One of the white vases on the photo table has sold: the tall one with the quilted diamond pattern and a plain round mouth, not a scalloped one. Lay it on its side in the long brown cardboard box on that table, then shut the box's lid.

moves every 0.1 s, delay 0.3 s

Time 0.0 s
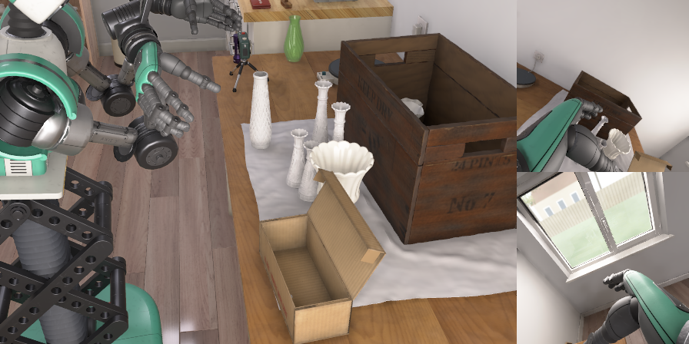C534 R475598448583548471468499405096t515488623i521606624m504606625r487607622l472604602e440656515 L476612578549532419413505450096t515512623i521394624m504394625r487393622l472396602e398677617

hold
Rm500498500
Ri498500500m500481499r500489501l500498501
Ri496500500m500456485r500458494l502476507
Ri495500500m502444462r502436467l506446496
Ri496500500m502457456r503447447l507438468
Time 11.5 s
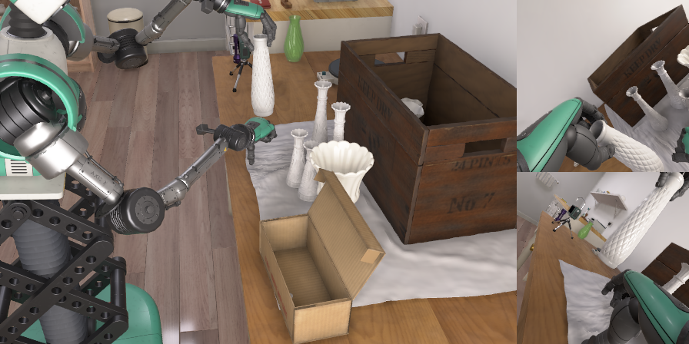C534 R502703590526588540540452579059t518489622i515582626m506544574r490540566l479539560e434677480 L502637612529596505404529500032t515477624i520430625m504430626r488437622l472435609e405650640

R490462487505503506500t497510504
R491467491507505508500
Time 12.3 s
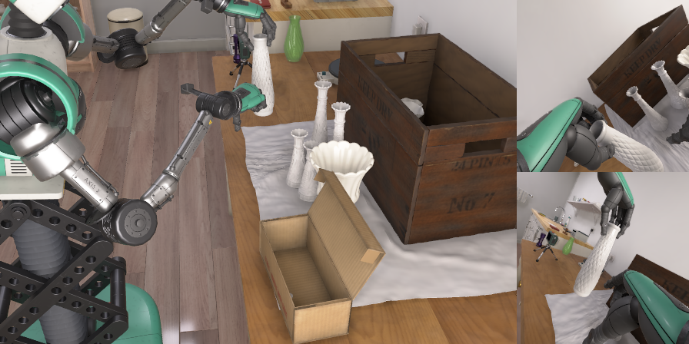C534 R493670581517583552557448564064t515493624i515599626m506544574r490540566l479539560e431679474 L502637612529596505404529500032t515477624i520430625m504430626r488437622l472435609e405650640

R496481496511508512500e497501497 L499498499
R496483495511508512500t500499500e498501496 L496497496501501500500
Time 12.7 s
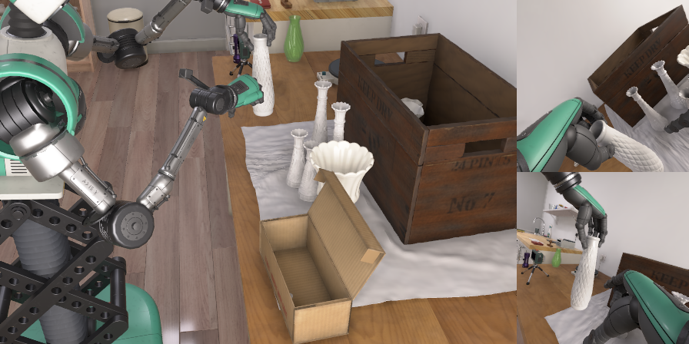C534 R491662580510576565572449548062t515494625i515599626m506544574r490540566l479539560e430680474 L502637612529596505404529500032t515477624i520430625m504430626r488437622l472435609e405650640

R498484493512508512500e494504500 L485496477501511500500
R498486493512509512500e496503498 L484497471501514501500
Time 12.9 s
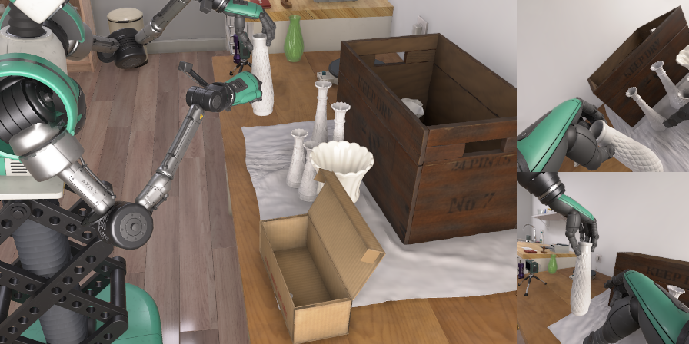C534 R491658579508571570579452539063t515494625i515599626m506544574r490540566l479539560e429680473 L501637611529595506404529501032t515477624i520431625m504430626r488437622l472435609e405650640

R499487493512509512500e496501496 L486498466501517501500
R499489492512508512500e493503499 L489499466501517501500
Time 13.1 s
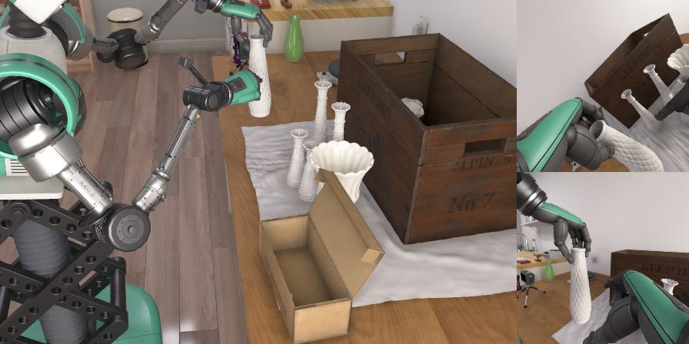C534 R490656579507567574583455533063t515493624i515599626m506544574r490540566l479539560e428681473 L499636608529595505404529505032t515477624i520431625m504430626r488437622l472435609e404650640

R500489491512508512500e491505501 L493499469501516501500
R499491490512508512500e492505500 L497499475500512501500
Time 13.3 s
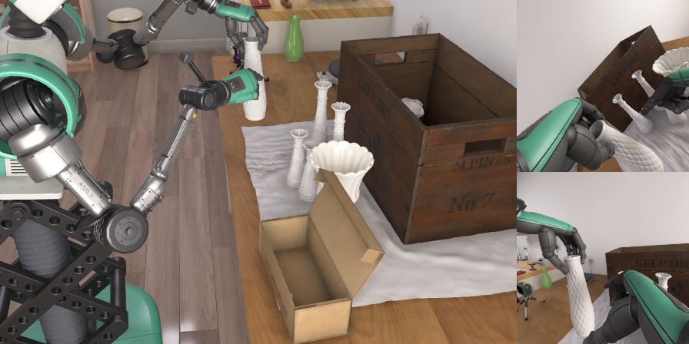C534 R490652577506559581590461521063t515493624i515599626m506544574r490540566l479539560e427681472 L495636601529596502406529517032t515477624i520431625m504430626r488437622l472435609e404651640

R500491490511508512500e494503497 L500499482500508500500
R500493490511508512500e494502496 L500499490500505500500
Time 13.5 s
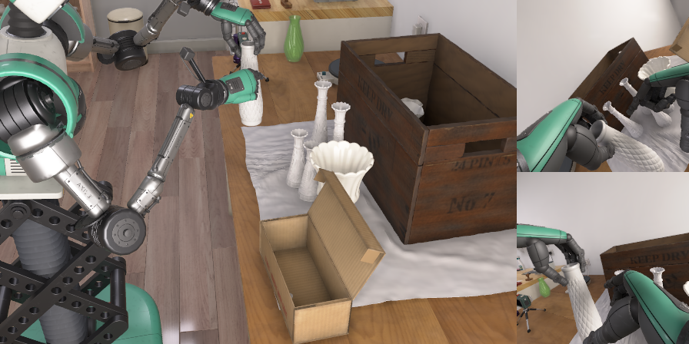C534 R490649576506552585594468513063t515493624i515599626m506544574r490540566l479539560e426682472 L493636594529596499408528529032t515477624i520431625m504430626r488437622l472435609e405651639

R500494489512508512500e491504498
R500495489511508512500e490505500
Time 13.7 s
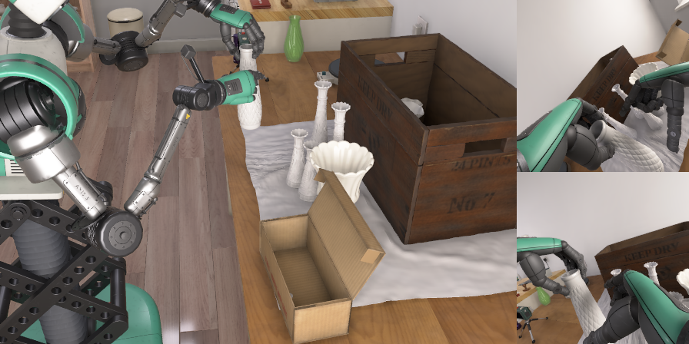C534 R490647574507545589597475505063t515493624i515599626m506544574r490540566l479539560e424683472 L493636589528596497411527536032t515477624i520431625m504430626r488437622l472435609e407651638

R500496490510507511500e493503498
R499497493508505508500e496501497
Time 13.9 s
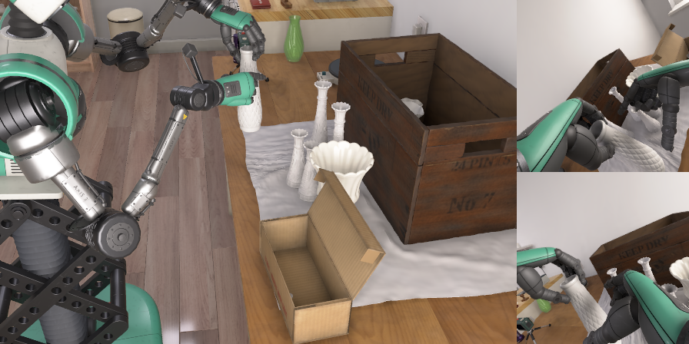C534 R490646572509538592599483497063t515493624i515599626m506544574r490540566l479539560e423683471 L493636587528596497412527539032t515477624i520431625m504430626r488437622l472435609e408651637

R499499495505504505500e496502498 L500499499
R499499497503502503500e496502501
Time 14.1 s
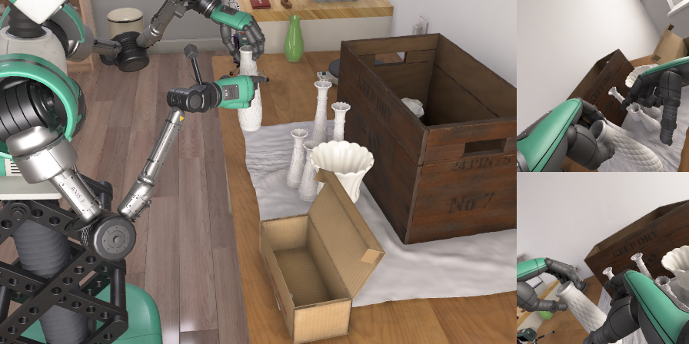C534 R490644569511532594599492491063t515493624i515599626m506544574r490540566l479539560e421684471 L493636587528596496412527539032t515477624i520431625m504430626r488437622l472435609e408651637

hold
hold
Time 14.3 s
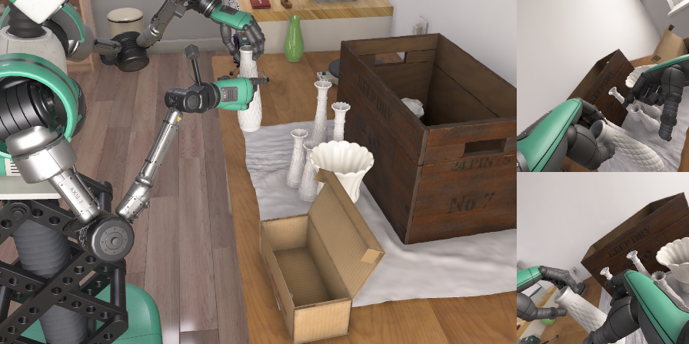C534 R490644568513527595599498487063t515493624i515599626m506544574r490540566l479539560e420685470 L493636587528596496412527539032t515477624i520431625m504430626r488437622l472435609e408651637

hold
R501501505t500505500i500498500e503499500
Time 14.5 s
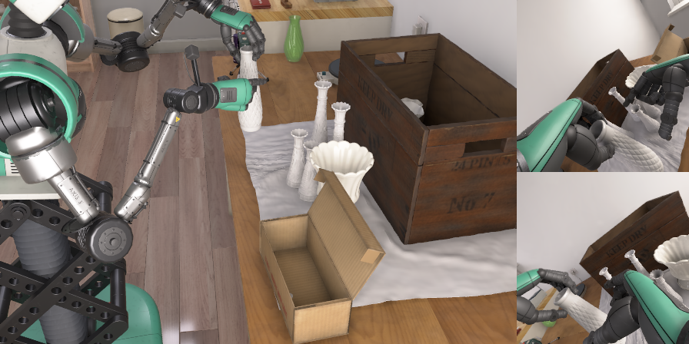C534 R490644568514526596599500486063t515493624i515599626m506544574r490540566l479539560e419685470 L493636587528596496412527539032t515477624i520431625m504430626r488437622l472435609e408651637

R503503510500500499500i500498500e507497501
R504506518e512495503
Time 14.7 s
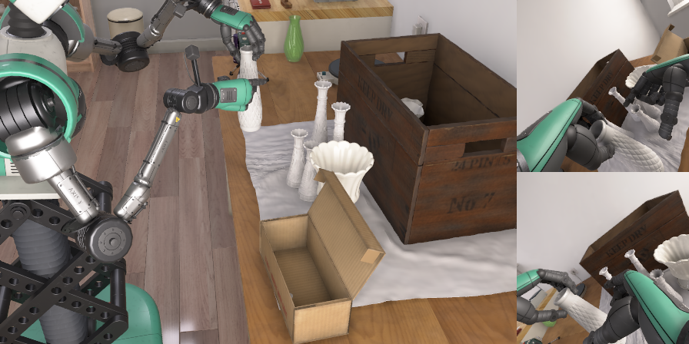C534 R490644568514526596599500486063t515493624i515599626m506544574r490540566l479539560e419685470 L493636587528596496412527539032t515477624i520431625m504430626r488437622l472435609e408651637

R505508525t500503500i500502499e515493506
R505508530t500504500i500504498e519491508
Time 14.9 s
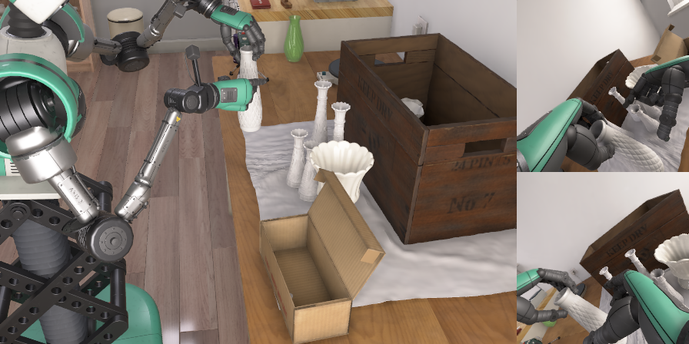C534 R491644569514526596599500486060t515496625i515597626m506544574r490540566l479539560e419685471 L493636587528596496412527539032t515477624i520431625m504430626r488437622l472435609e408651637

R505508530t500504500i500506498e521489508
R504508525t500504500i500509498e520489505 L499499500
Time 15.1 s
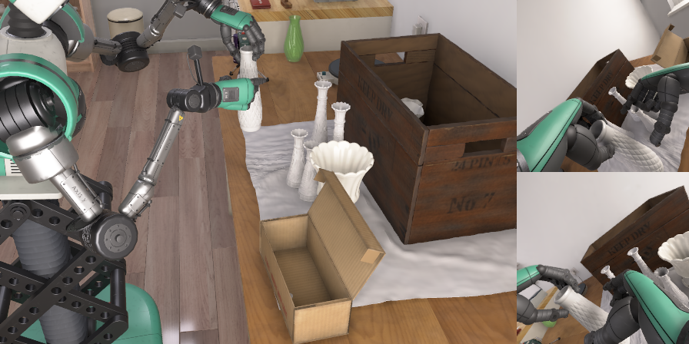C534 R492646573514526596599499486055t515498625i515593627m506544574r490540566l479539560e421684471 L493636587528596496412527539032t515477624i520431625m504430626r488437622l472435609e408651637

R503505519t500504500e516490503
R501503511t500504500
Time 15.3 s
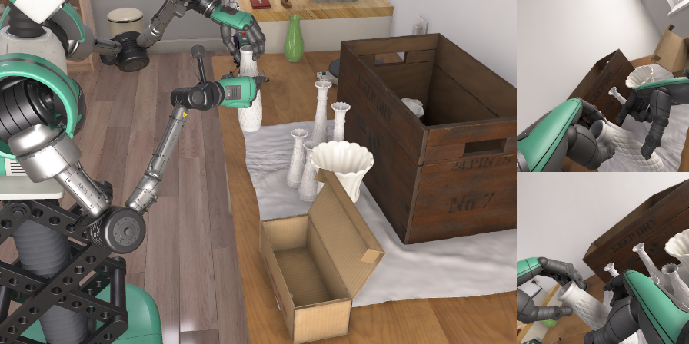C534 R493647579514526596599499486053t515500625i515593627m506544574r490540566l479539560e425682473 L493636587528596496412527539032t515477624i520431625m504430626r488437622l472435609e408651637

R500501505t500504500
R499500502t500504500
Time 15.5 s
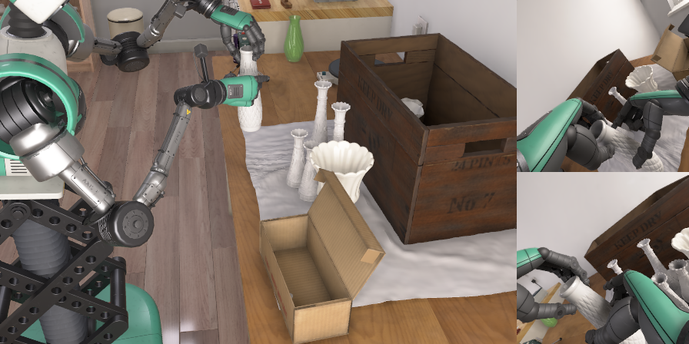C534 R494649584514526596599499486053t515503625i515597626m506544574r490540566l479539560e429680474 L493636587528596496412527539032t515477624i520431625m504430626r488437622l472435609e408651637

hold
Rt500503500
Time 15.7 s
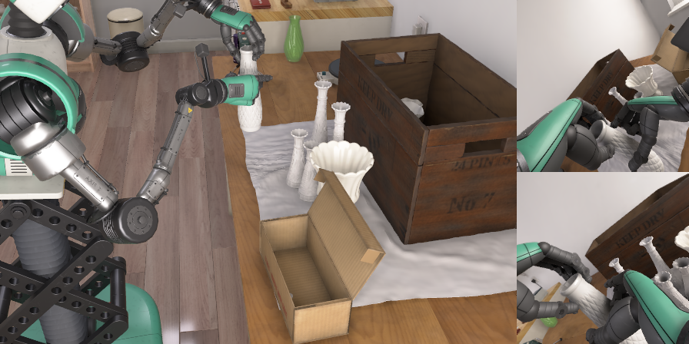C534 R494649586514526596599499486052t515505625i515601625m506544574r490540566l479539560e431679475 L493636587528596496412527539032t515477624i520431625m504430626r488437622l472435609e408651637

Rt500503500
Rt500503500 Lt503456480m501517493
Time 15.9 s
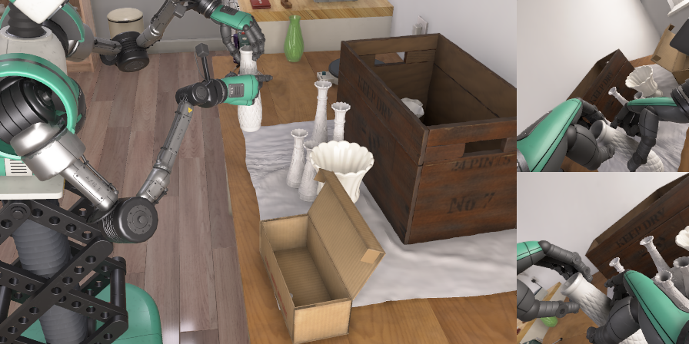C534 R494650587514526596599499486050t515507625i515601625m506544574r490540566l479539560e431679475 L493636587528596496412527539032t515477624i520431625m504430626r488437622l472435609e408651637

Rt500503500
Rt500503500
hold
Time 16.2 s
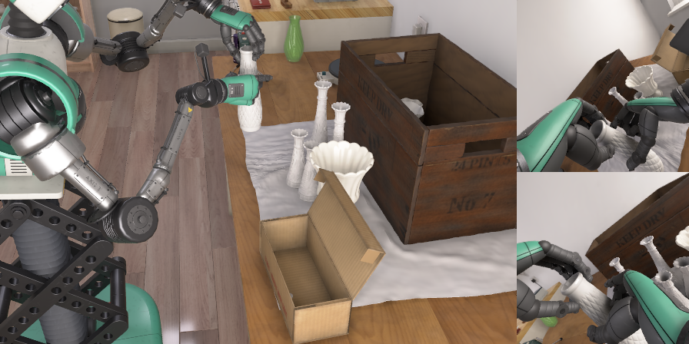C534 R494650587514526596599499486048t515510625i515601625m506544574r490540566l479539560e431679475 L493636587528596496412527539032t515477624i520431625m504430626r488437622l472435609e408651637

Rt500502500
Rt500502500
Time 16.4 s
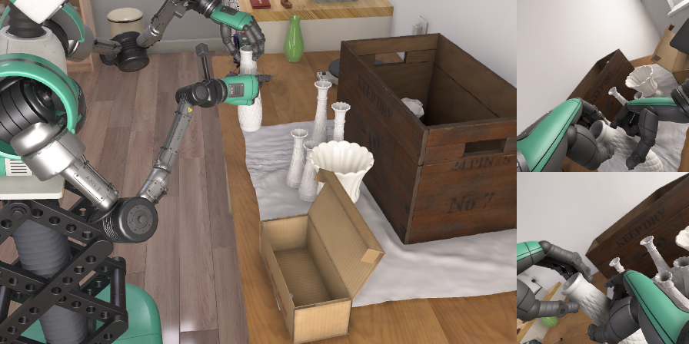C534 R494649587514526596599499486046t515511625i515601625m506544574r490540566l479539560e431679475 L493636587528596496412527539032t513477624i520431625m504430626r488437622l472435609e408651637

Rt500502500
hold
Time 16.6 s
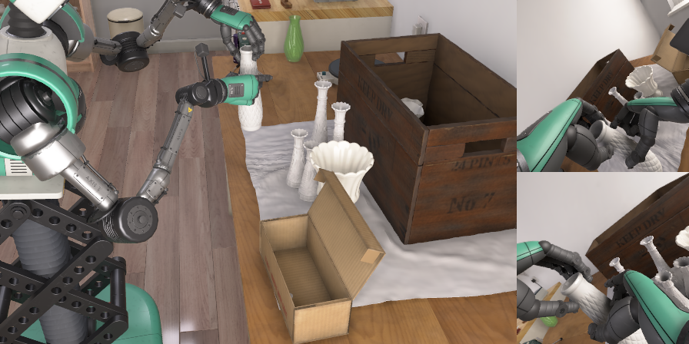C534 R494649587514526596599499486045t515512625i515601625m506544574r490540566l479539560e431679475 L493636587528596496412527539032t513477624i520431625m504430626r488437622l472435609e408651637

Rt500502500 Lt506456480i501526491
hold
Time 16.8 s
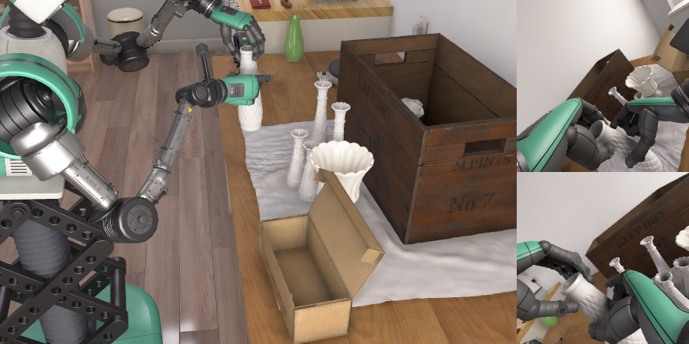C534 R494650587514526596599499486044t515513625i515601625m506544574r490540566l479539560e431679475 L493636587528596496412527539032t513477624i520431625m504430626r488437622l472435609e408651637

hold
Rt500503500i500493502l500500499 Lt507456480i497524491
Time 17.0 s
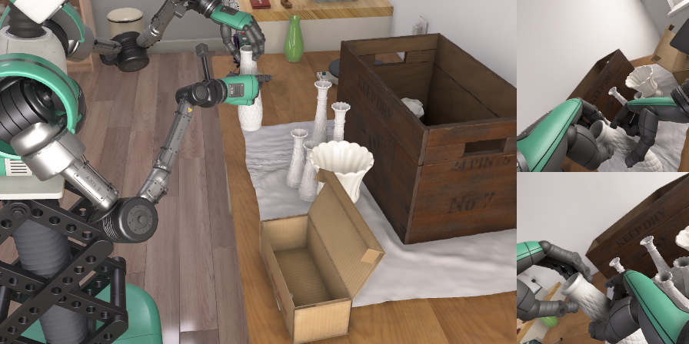C534 R494650587514526596599499486043t515514625i515601625m506544574r490540566l479539560e431679475 L493636587528596496412527539032t513477624i520431625m504430626r488437622l472435609e408651637

Rt501519496i500477503m500500498r500500497l500500498
Rt500501500i500497500m500500501r500500501l501500500
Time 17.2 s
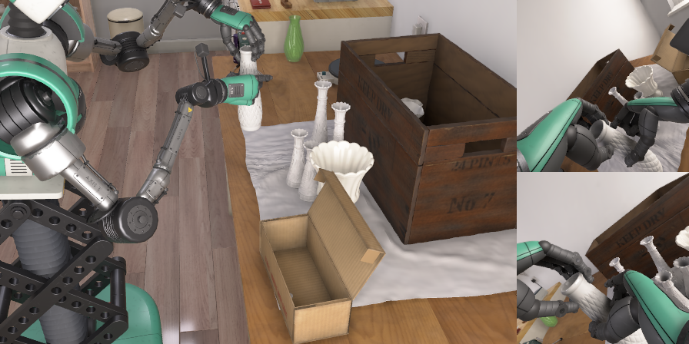C534 R494650587514526596599499486042t515515625i515601625m506544574r490540566l479539560e431679475 L493636587528596496412527539032t512477624i523432625m505429626r488437622l472435609e408651637

Rt500495500i500503498m500500501r500500501l500500501
Ri500508498 Lt508456480i499525491m500517493
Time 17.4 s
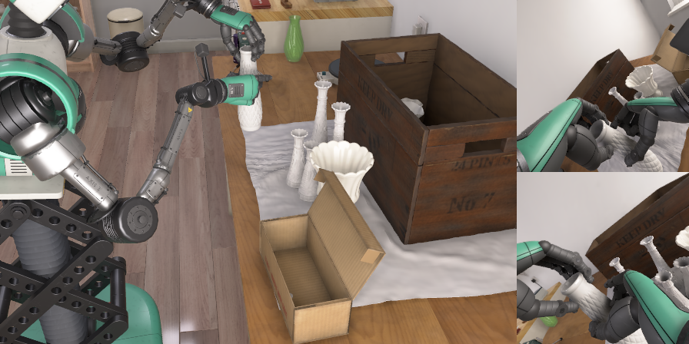C534 R494650587514526596599499486040t515516625i515598626m506544574r490540566l478539559e431679475 L493636587528596496412527539032t512477624i522432625m505429626r488437622l472435609e408651637

Rt500495500i500500499
Ri500496500
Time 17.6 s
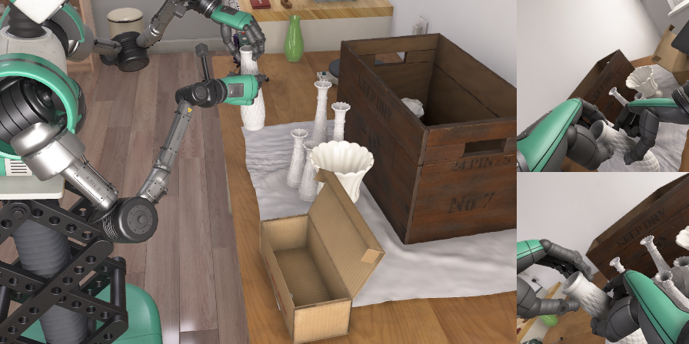C534 R494650587514526596599499486032t515520624i515589627m506544574r490540565l479539559e431679475 L493636587529596496412528539032t513477624i521431625m504430625r488437622l472435609e408651637

Rl501500500
Rt500499500i500496500
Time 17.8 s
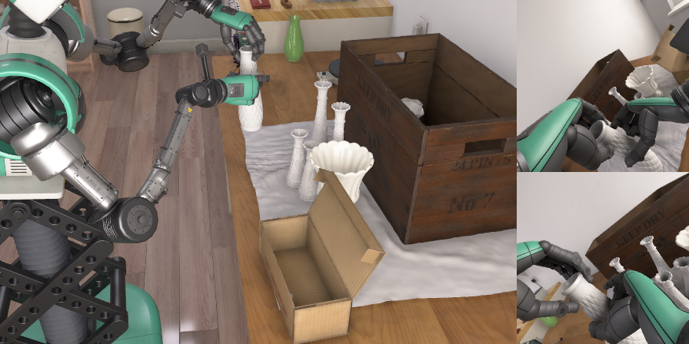C534 R494650587514526596599499486040t515514624i515595626m506544574r490540566l478539560e431679475 L493636587528596496412528539032t514477624i521431625m504430625r488437622l472435609e408651637

Rt500498500i500496500
Ri500496500
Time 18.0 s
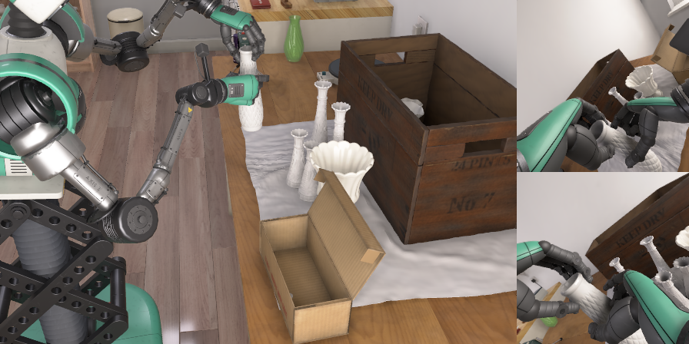C534 R494650587514526596599499486040t515513624i515592626m506544574r490540566l478539560e431679475 L493636587528596496412527539032t515478624i521431625m503431625r488437622l472435609e408651637

Ri500496500
Rt500498500i500496500
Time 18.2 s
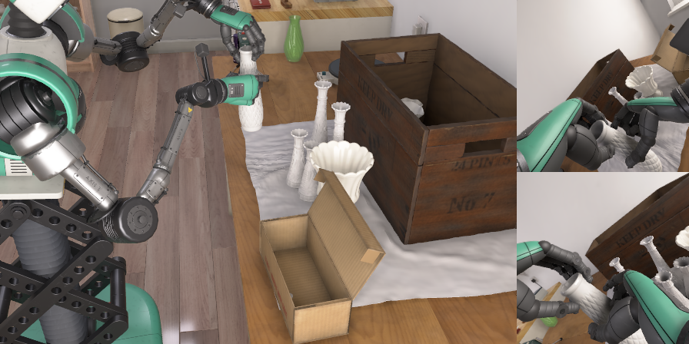C534 R494650587514526596599499486039t515513624i515590626m506544574r490540566l479539560e431679475 L493636587528596496412527539032t515478624i521431625m503431625r488437622l472435609e408651637

Ri500496500
Ri500496500
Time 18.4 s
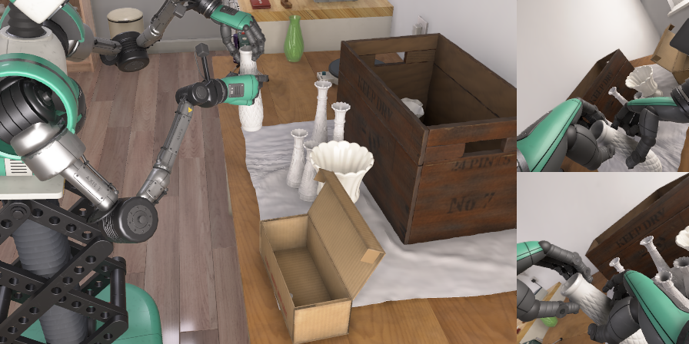C534 R494650587514526596599499486039t515511624i515587626m506544574r490540566l479539560e431679475 L493636587528596496412527539032t515478624i521431625m503431625r488437622l472435609e408651637

Ri500496500
Ri500496500
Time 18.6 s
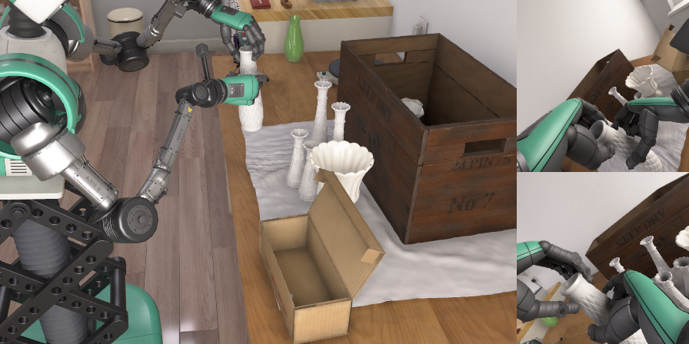C534 R494650587514526596599499486039t515511624i515585626m506544574r490540566l479539560e431679475 L493636587528596496412527539032t515478624i521431625m503431625r488437622l472435609e408651637

Ri500496500
Ri500495500
